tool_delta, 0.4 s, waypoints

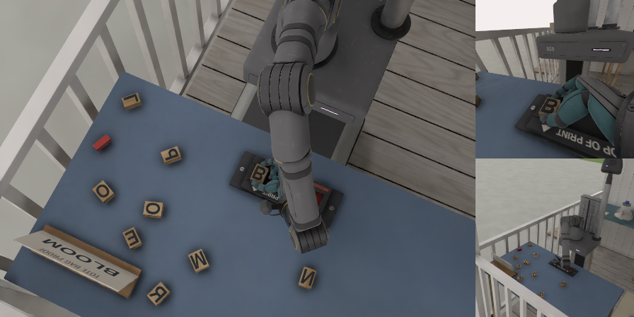R 42 1268 381, -67 67 32, 42 0 91, 22, tips 13 15 104, 12 63 105, 5 37 53. Base. Camera 1301, -1 95 31, 100 1 0

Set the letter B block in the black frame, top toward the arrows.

R500500500500500500503t500497500i500503500m500500500 B500500500
